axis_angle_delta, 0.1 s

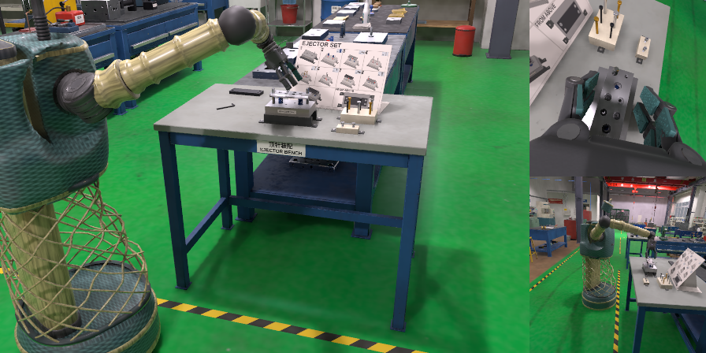R 858 -364 167, 28 -52 -81, -88 -48 0, 70. Base. Camera -621 -1765 706, 62 66 -42, 72 -69 -3

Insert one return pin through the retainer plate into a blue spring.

position: 2.3 -2.8 2.7; rotation: -0.04 -0.13 0.99 3.5
base: 0.0 0.0 0.0
